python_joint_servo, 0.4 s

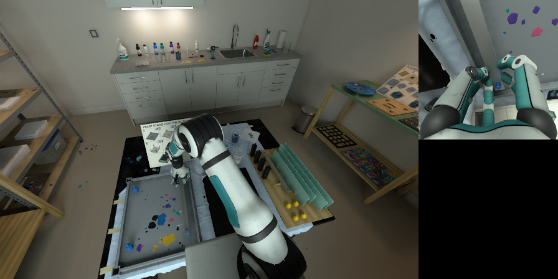R joints -23 52 93 -3 40 7, 565 204 60, -7 -7 -100, 95 30 -9, 18, tips 0 -8 147, 32 -4 145, 23 22 144, -6 9 148, -5 0 145. Torso joints 724. Base. Camera 23 170 914, 70 -16 -70, -23 -97 0
arm.servo_j([-0.397, 0.902, 1.626, -0.049, 0.705, 0.130])
arm.gripper.move(0.018)
arm.move_thumb(0.000, -0.008, 0.147)
arm.move_index(0.032, -0.004, 0.145)
arm.move_middle(0.023, 0.022, 0.144)
arm.move_ring(-0.006, 0.009, 0.148)
arm.move_little(-0.005, 0.000, 0.145)
torso.move(0.724)
base.move(0.000, 0.000, 0.000)

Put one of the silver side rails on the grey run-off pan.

arm.servo_j([-0.397, 0.904, 1.623, -0.049, 0.709, 0.130])
arm.gripper.move(0.051)
arm.move_thumb(0.000, -0.034, 0.147)
arm.move_index(0.036, -0.009, 0.146)
arm.move_middle(0.024, 0.028, 0.146)
arm.move_ring(-0.023, 0.031, 0.147)
arm.move_little(-0.035, -0.011, 0.147)
